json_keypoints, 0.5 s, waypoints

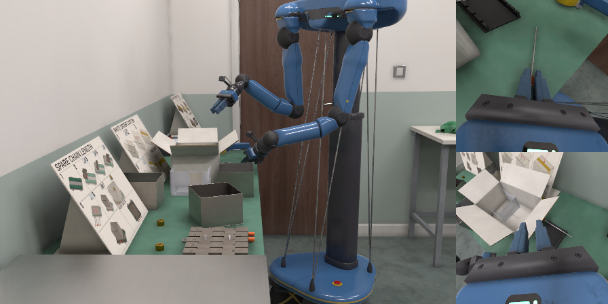R 484 -286 267, 82 8 -57, 10 -99 0, 19. L 416 -151 22, -1 -80 -60, -100 1 0, 11. Base. Camera 1809 1542 512, -60 -78 -19, -79 61 -1
{"right": {"points": [385.7, -296.1, 335.1, 481.7, -266.8, 266.5, 485.7, -305.7, 266.6]}, "left": {"points": [416.8, -54.8, 94.5, 400.1, -150.6, 22.5, 431.0, -151.0, 22.5]}, "base": [0.0, 0.0, 0.000]}

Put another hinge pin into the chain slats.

{"left": {"points": [415.6, -54.5, 293.6, 404.4, -150.3, 221.5, 424.4, -150.5, 221.5]}}
